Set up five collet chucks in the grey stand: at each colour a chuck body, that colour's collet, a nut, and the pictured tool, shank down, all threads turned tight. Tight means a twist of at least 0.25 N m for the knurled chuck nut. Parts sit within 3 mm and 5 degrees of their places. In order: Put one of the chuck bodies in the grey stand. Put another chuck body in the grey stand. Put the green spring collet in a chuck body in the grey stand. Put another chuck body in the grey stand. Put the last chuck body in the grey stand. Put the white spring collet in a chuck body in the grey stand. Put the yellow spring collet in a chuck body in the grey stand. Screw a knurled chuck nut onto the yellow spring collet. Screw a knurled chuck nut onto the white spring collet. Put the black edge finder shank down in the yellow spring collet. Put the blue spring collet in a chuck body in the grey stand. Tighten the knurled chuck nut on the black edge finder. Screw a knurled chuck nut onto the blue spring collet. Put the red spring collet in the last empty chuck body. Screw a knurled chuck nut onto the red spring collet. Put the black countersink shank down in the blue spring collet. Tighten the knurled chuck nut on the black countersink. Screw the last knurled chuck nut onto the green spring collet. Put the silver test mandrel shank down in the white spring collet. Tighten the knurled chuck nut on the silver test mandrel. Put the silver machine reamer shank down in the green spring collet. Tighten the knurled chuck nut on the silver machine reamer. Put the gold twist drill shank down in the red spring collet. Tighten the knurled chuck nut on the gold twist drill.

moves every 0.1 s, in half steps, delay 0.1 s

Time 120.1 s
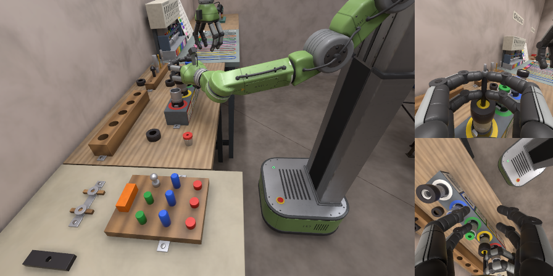C539 R499560474500600500576500435048t518468647i518532647m482531647r482468647e573514489 L469567441439498579579499561005t518511630i518491630m482490630r482511630e582548397

L502510500
L502508502
L502506502
hold
hold
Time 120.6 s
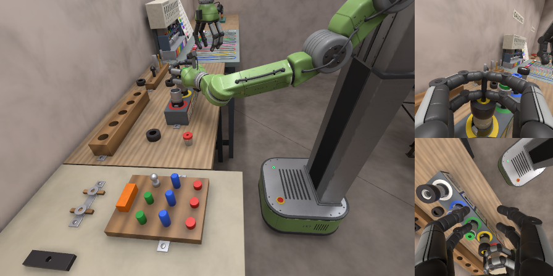C539 R499560474500600500576500435048t518468647i518532647m482531647r482468647e573514489 L469569441439498579579499561005t518511630i518491630m482490630r482511630e581549397

hold
Lt500499500i500502499m500503499r500497499
Lt500500499i500501500m500501500r500499500
Lt500501500i500499500m500499500r500501500
Lt500502500i500498500m500498500r500502500
Lt500503501i500497500m500497500r500503500
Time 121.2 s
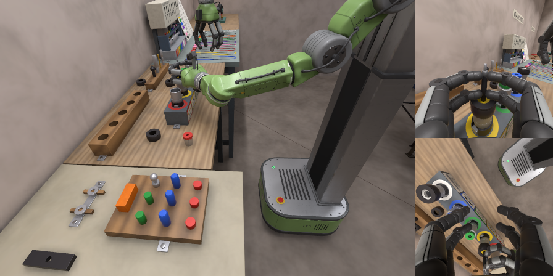C539 R499560474500600500576500435048t518468647i518532647m482531647r482468647e573514489 L469570441439498579579499561005t518511630i518491631m482490630r482511631e581549397

Lt500504500i500496500m500497500r500503500
Lt500508500i500490500m500491500r500508500
Lt500507500m500491500r500508500
Li500493500
hold
